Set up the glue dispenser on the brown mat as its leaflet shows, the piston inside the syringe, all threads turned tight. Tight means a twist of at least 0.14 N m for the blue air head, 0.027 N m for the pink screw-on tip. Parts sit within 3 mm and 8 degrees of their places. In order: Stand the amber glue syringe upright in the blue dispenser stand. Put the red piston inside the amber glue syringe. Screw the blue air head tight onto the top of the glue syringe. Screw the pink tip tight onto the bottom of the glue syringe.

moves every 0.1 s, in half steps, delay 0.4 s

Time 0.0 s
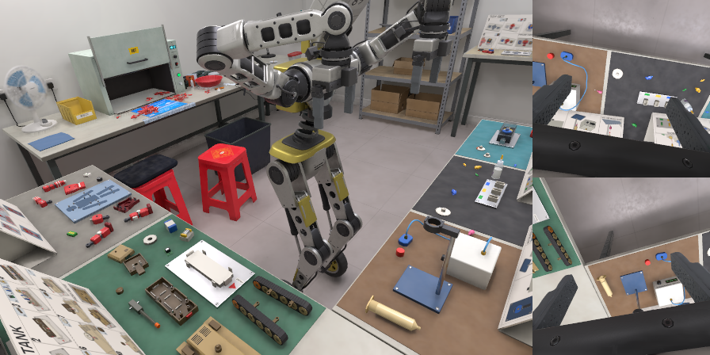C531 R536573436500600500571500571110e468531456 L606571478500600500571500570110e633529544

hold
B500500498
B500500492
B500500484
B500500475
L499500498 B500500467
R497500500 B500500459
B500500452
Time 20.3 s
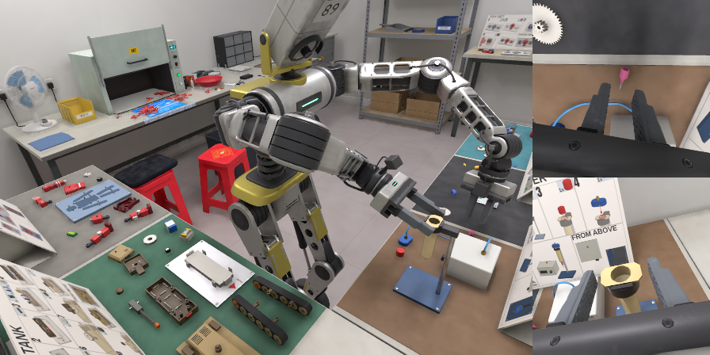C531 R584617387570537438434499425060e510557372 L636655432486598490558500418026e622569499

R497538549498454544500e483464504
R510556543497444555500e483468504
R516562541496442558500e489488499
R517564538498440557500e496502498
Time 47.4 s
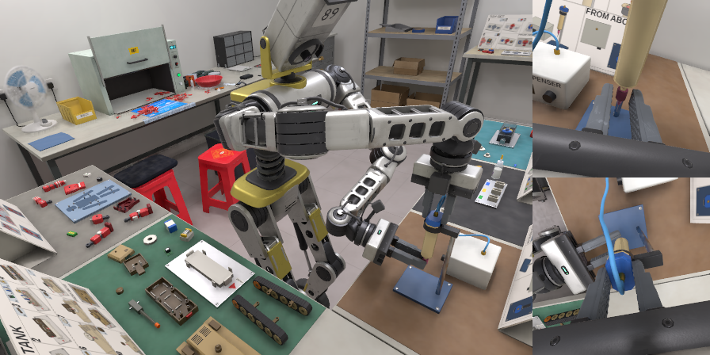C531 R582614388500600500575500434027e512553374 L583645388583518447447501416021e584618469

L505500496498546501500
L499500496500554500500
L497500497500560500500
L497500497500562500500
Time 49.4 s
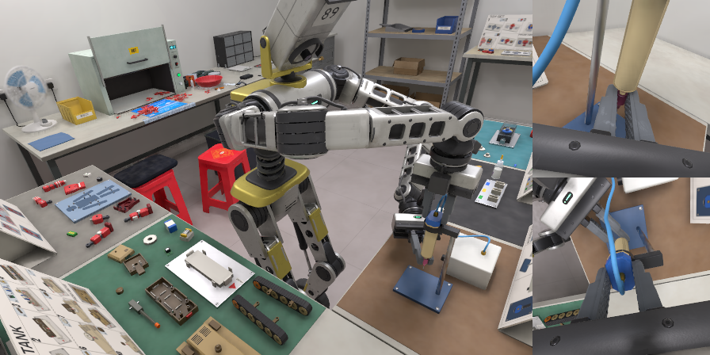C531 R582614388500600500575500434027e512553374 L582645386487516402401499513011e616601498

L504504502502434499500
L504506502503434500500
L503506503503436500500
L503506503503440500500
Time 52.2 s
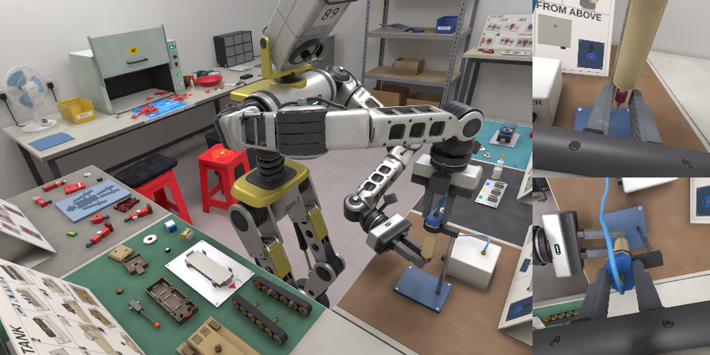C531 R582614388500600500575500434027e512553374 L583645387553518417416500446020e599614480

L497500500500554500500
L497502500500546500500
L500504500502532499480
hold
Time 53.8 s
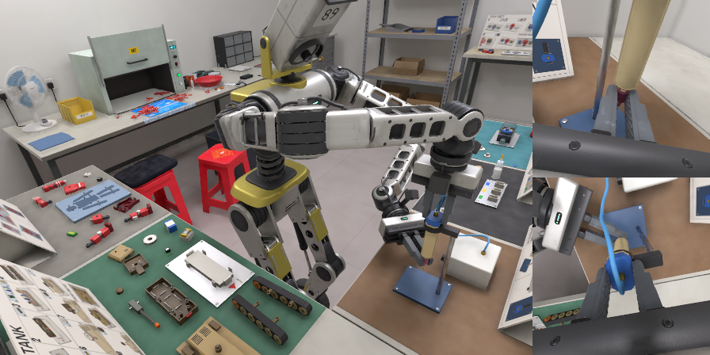C531 R582614388499600500575500434027e512553374 L582645386521518404402499479011e613605493

L501500502500444500500
L501500502500450500500
L501500502500462500510
hold
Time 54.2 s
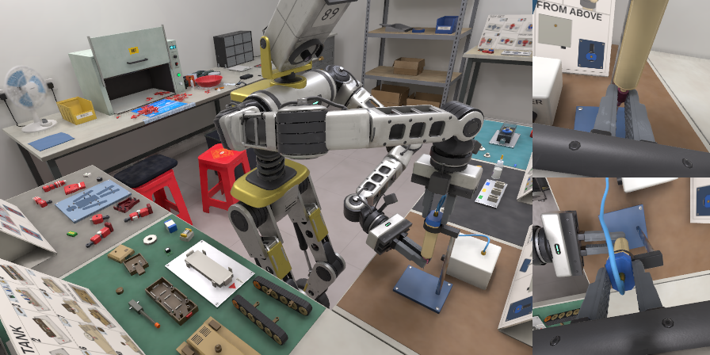C531 R582614388500600500575500434027e512553374 L583645387562518424422500437011e599615481

L500500500
L501500502498500501500
L500500500498506501500
L500500497500522500500
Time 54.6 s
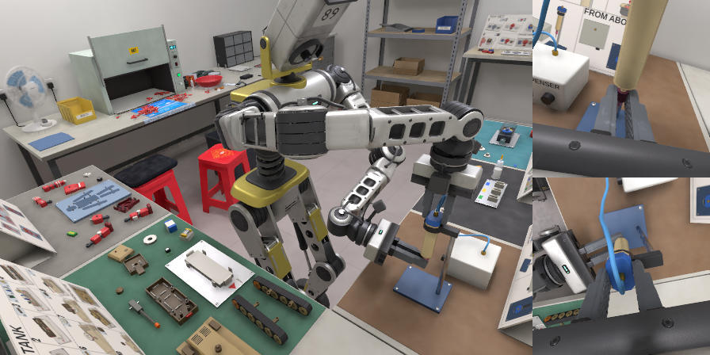C531 R582614388500600500575500434027e512553374 L583645387583518447446501416021e584619471

L500500497500538500500
L500500497500548500500
L500500497499556498500
L497500497499560498500e580456555
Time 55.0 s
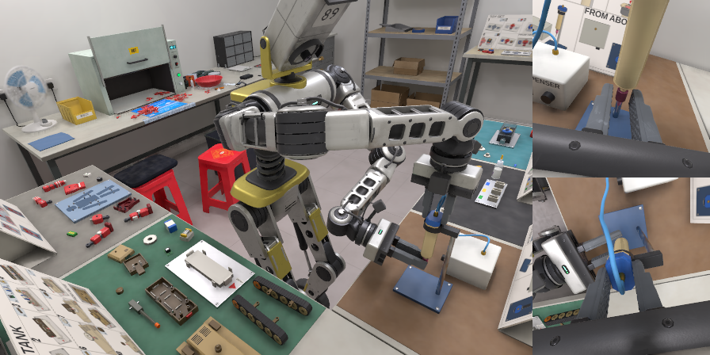C531 R582614388500600500575500434027e512553374 L583645387581518444443500418021e584619471

L497500497500564500500
L497500497500566500500
L497500500500564500500
L497500500501560502500
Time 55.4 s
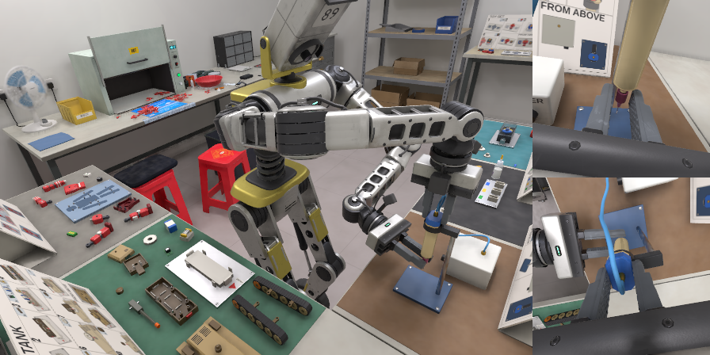C531 R582614388500600500575500434027e512553374 L583645387555517419417500444021e598616480

L497500500501556502500
L497500500500548500500e515498537
L498502501500536500479
L501504502500520500500
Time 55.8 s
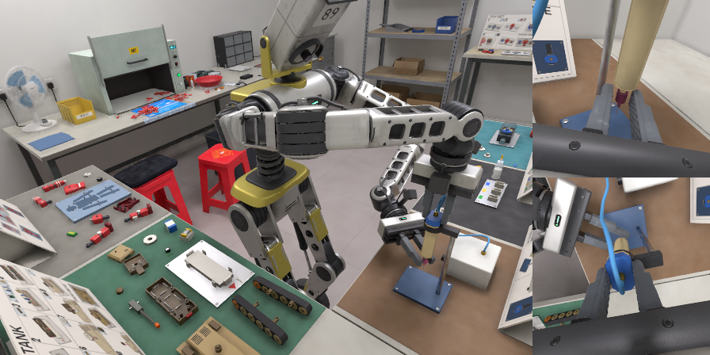C531 R582614388500600500575500434027e512553374 L582645386513517402401500487021e612605492

hold
hold
L500500500500496500500
L502500499500482500500
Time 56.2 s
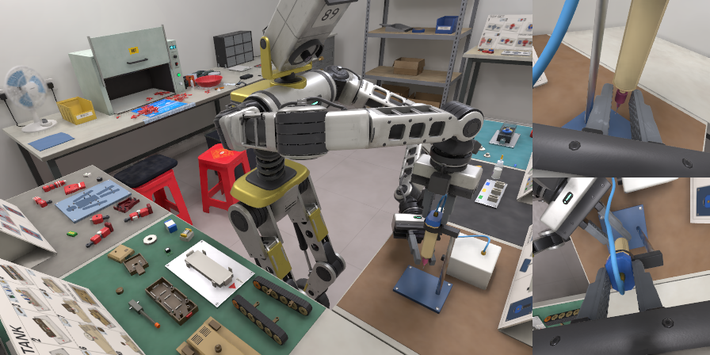C531 R582614388500600500575500434027e512553374 L582645387482518403402500518011e616604500

L502500499500468500500
L502500499500454500500
L503500497500446500500
L504500499500440500500e463526447
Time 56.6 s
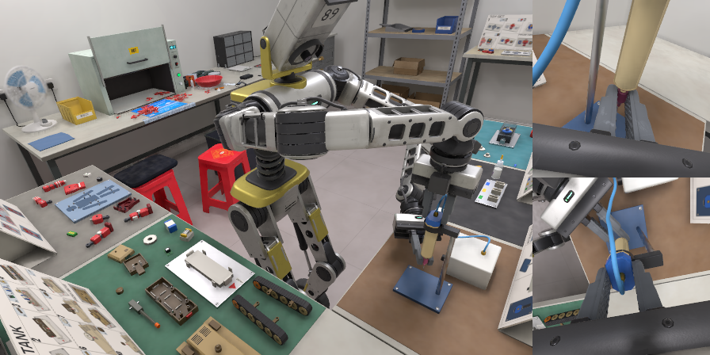C531 R582614388500600500575500434027e512553374 L582645387483517403401500517011e616605501

L503500500500438500500
L503502500502436499500
L504502502500436500500
L504502502501438502500
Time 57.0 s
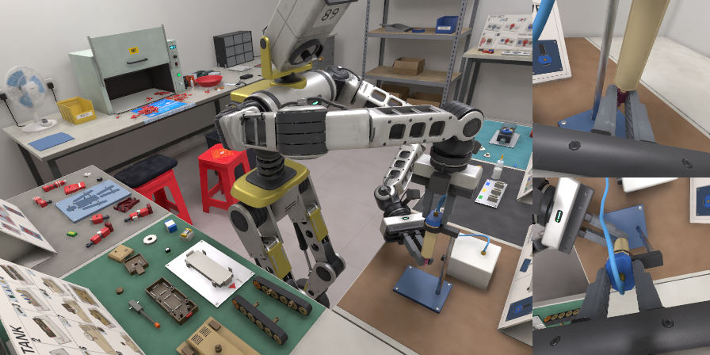C531 R582614388500600499575500434027e512553374 L582645386517517403402500482011e613605494

L501502502501442502500
L501502502500448500500
L501502502500458500500
L500502500500476500500
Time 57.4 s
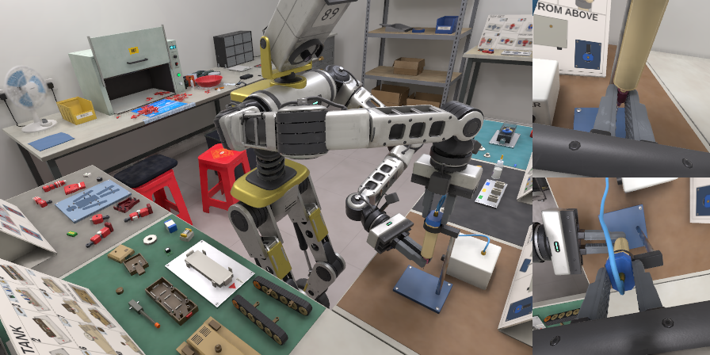C531 R582614388500600500575500434027e512553374 L583645387559517421420500440011e600614482

L500502500
L500502500498500501500
hold
L500502500498500501510
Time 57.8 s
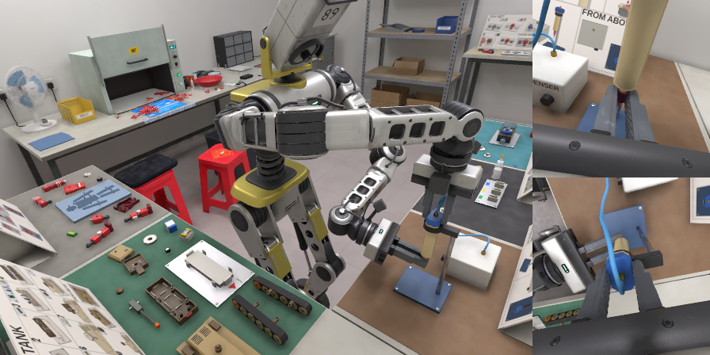C531 R582614388500600500575500434027e512553374 L583645387583518446445501416011e584619471

L500502500500500500509
hold
hold
L500500497498504501500
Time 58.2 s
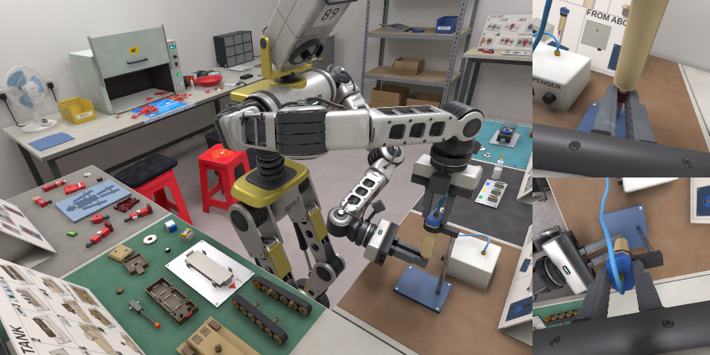C531 R582614388500600500575500434027e512553374 L583645387583518448447500415011e583620470

L500500497498518501500
L500500497500532500500
L502500496500546500500e572478542
L500500497500554500500
L499500498500560500500
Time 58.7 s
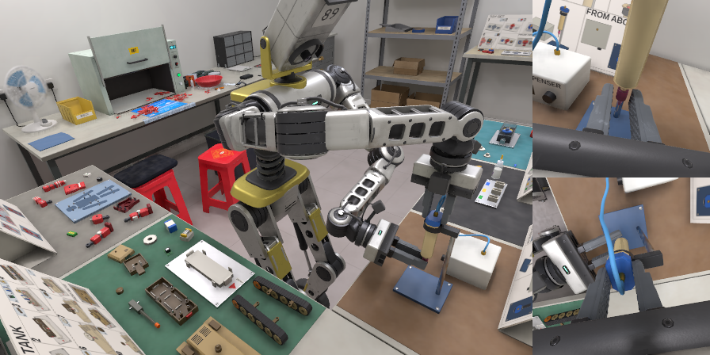C531 R582614388500600500575500434027e512553374 L583646387583518447446500416020e583620471

L497500497500562500500
L497500497498564501500
L496500498498566501500
L497500500500562500500e547454547
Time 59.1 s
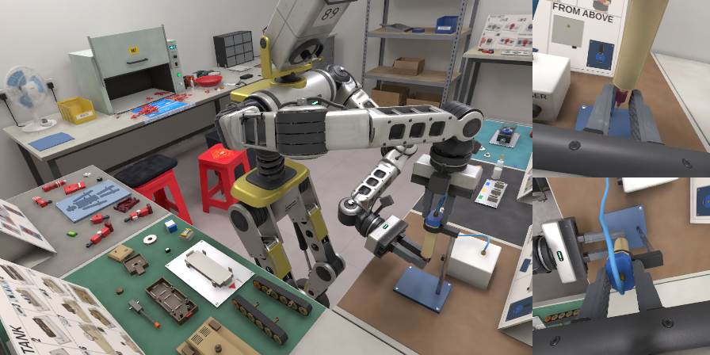C531 R582614388500600500575500434027e512553374 L583645387562518424423500437020e597616479

L497500500500558500500
L497500500500550500500
L498500501500540500480
L501502502502526499500
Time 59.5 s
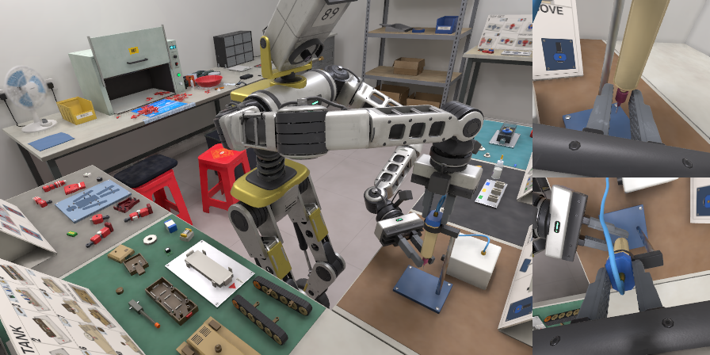C531 R582614388500600500575500434027e512553374 L582645386521517404402500478020e611607491

hold
hold
L500502500500498500500
L500502500498488501500
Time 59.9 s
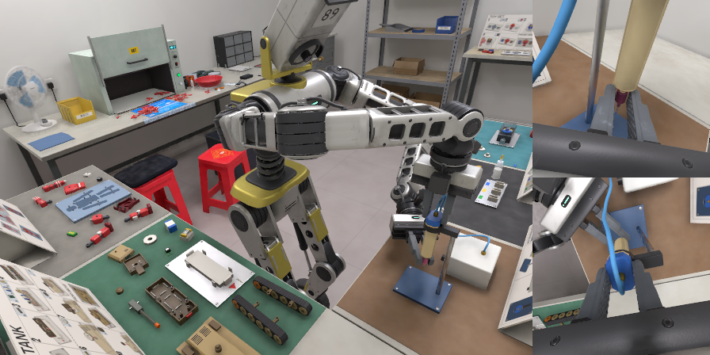C531 R582614388499600500575500434027e512553374 L582645386485517403401500515011e616604500

L502502499500472500500
L502502499501460502500
L504502499503450500500
L504502499502442499500
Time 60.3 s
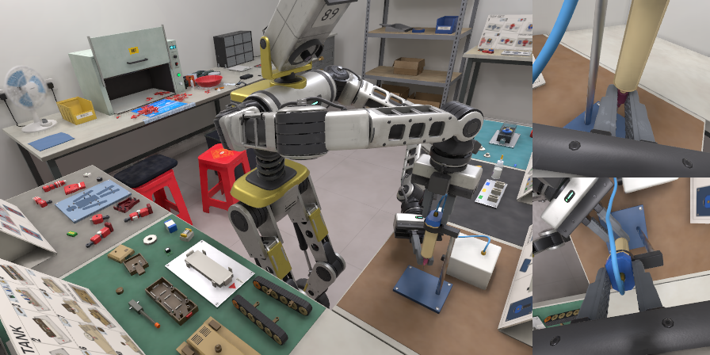C531 R582614388500600500575500434027e512553374 L582645386481517403402500519011e616605501

L503502500502438499500e454536445
L503502500500436500500
L504504502500436500500
L504504502501436502500
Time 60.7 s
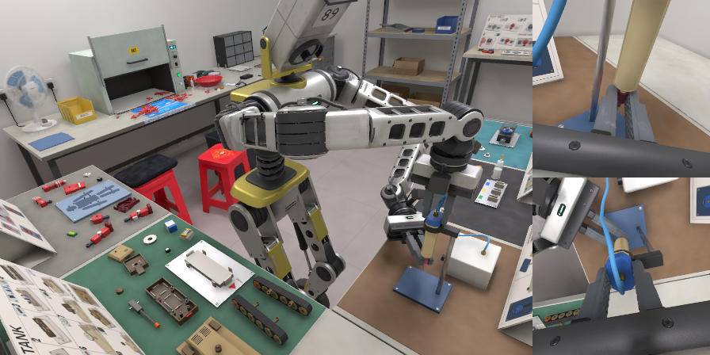C531 R582614388500600500575500434027e512553374 L582645386508517402400499492011e614604495

L503504500501440502500
L501504502501446502500
L500504503501454502510
L500504503501468502500
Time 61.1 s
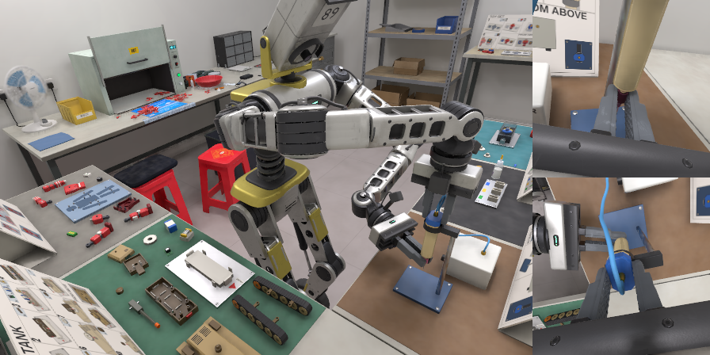C531 R582614388500600500575500434027e512553374 L583645387551517416414500448011e602613483

hold
L502498499498508501500
L500498497498526501500e545488522
L502500496499542498500
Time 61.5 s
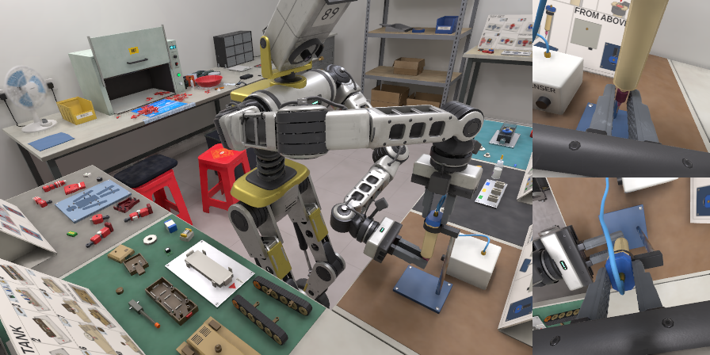C531 R582614388500600500575500434027e512553374 L583646387580518442441501419021e585620472

L499500496499552498500
L499500496500558500500
L497500497500562500500
L497500497498564501500
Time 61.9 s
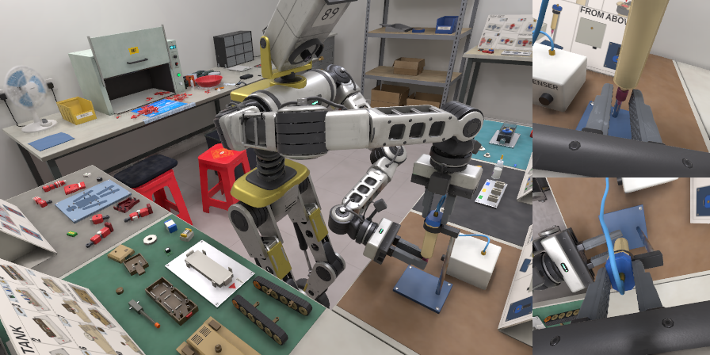C531 R582614388500600500575500434027e512553374 L583645387578518440439500420021e587619473

L496500498498564501500
L497498500500564500500
L497498500500560500500
L497500500500554500500
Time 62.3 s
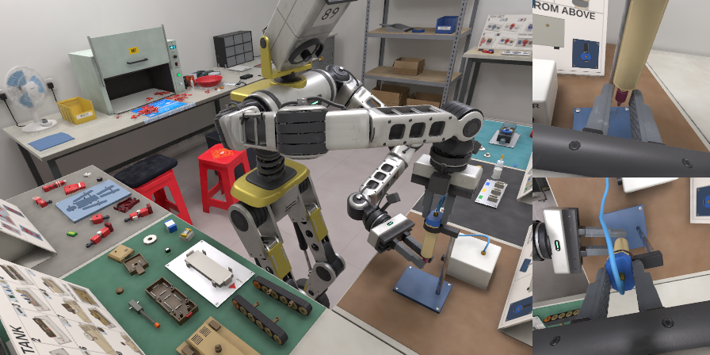C531 R582614388500600500575500434027e512553374 L583645386548518414412500452021e603613484

L496500498500546500500
L500504500503532500479
hold
L501502502500504500500
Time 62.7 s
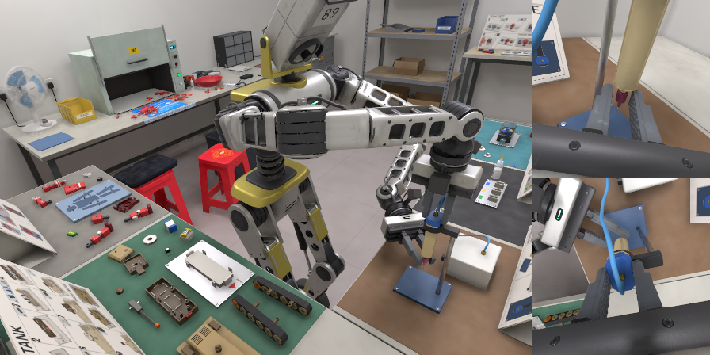C531 R582614388500600500575500434027e512553374 L582645386504517402400500496021e614604496

hold
L500500500500492500500
L502500499500476500500
L502500499500464500500
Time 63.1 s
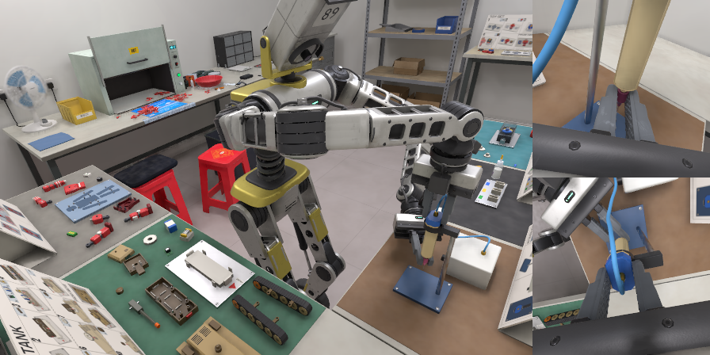C531 R582614388500600500575500434027e512553374 L582645386481518403402499519011e615606501

L504500499500454500500
L504500499500446500500e474516454
L503500500500438500500
L504500502500436500500
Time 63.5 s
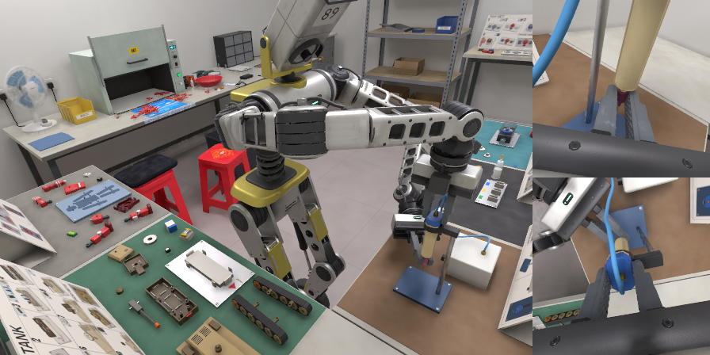C531 R582614388500600500575500434027e512553374 L582645386488518402401499512011e615605499

L504502502500434500500
L504502502500436500500
L503502500500440500500e420534439
L501502502501444502500
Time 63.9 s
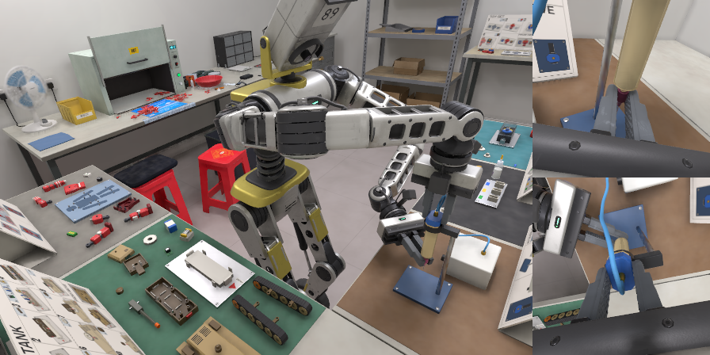C531 R582614388500600500575500434027e512553374 L583645386526517405404500473011e610608490

L500502503501450502500
L500502503500462500500
L501502502500480500500
hold
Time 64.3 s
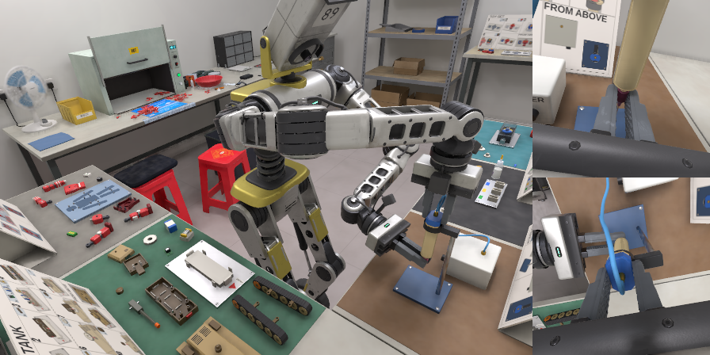C531 R582614388500600500575500434027e512553374 L583645387566517427426500433011e595617478

hold
R502502499500502500521 L500502500498498501519
hold
hold
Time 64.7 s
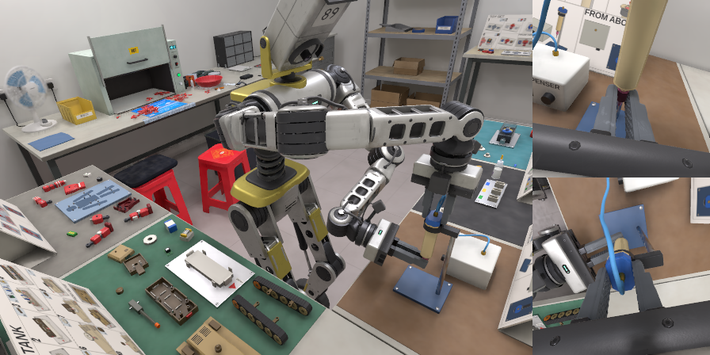C531 R582614388499600500576500435027e512553374 L583645387583518447446501416011e583620471

hold
R500494500 L496498501
R500480500 L484498509
R496462501 L466498521
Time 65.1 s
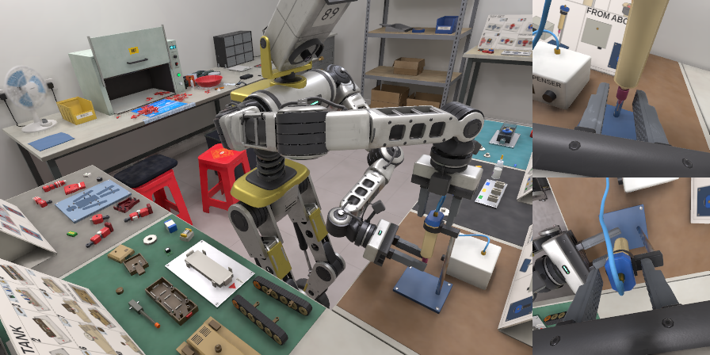C531 R582615388499600500575501434048e512553374 L583646387583518448447500415030e582620471

R486440502 L446496532
R470430502 L438492539
R444442502 L443490535e477520507
R429460502 L459494526e478524511
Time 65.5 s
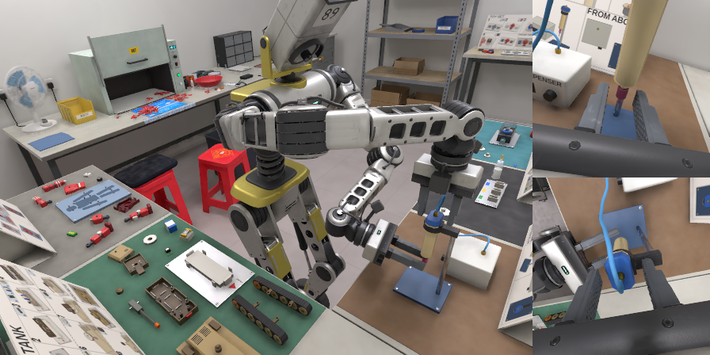C531 R582613388499600500575500434048e512553374 L582645388583518448447500415030e582620471

R436474502 L476496515e482520510
R454484502 L488498507e488512507
R474492501 Le494506505
R487496500
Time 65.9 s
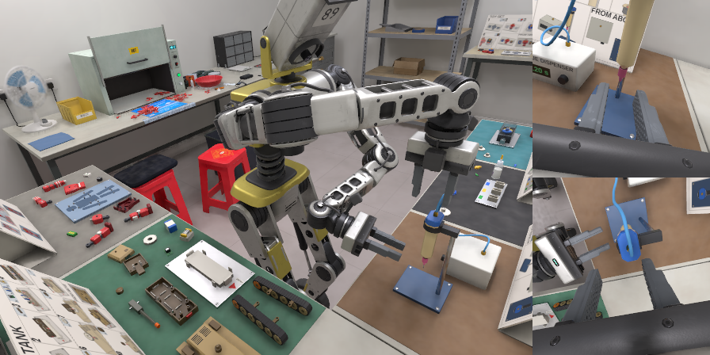C531 R576600389500600500575500434048e505547373 L570644396583518447447500415030e578624472

hold
L500500500
hold
hold
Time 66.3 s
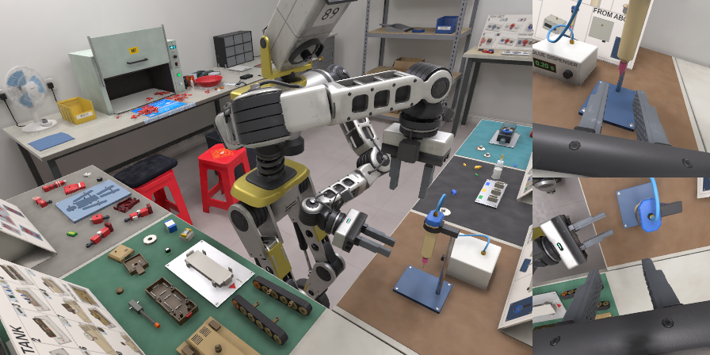C531 R565596389500600500575500434048e496545371 L566643398583518448447500415030e575627473

hold
hold
hold
hold
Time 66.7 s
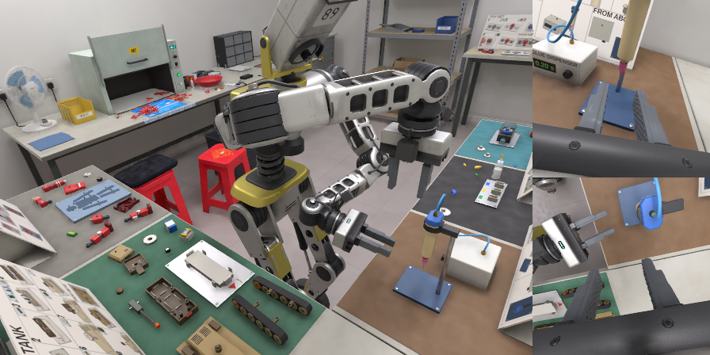C531 R565596389500600500575500434048e495545371 L567643398583518448447500415030e575627474

hold
hold
hold
hold
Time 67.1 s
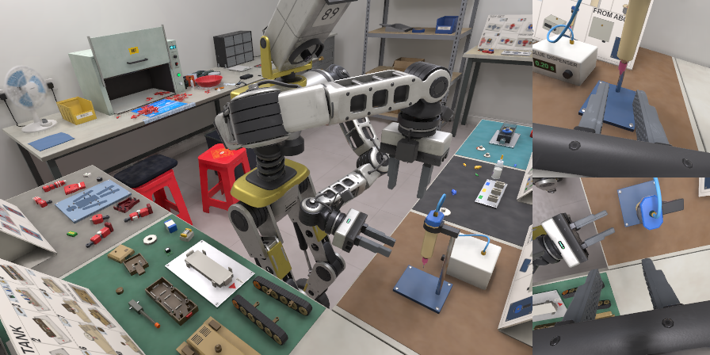C531 R565596389500600500575500434048e495545371 L567643398583518448447500415030e575627473

done
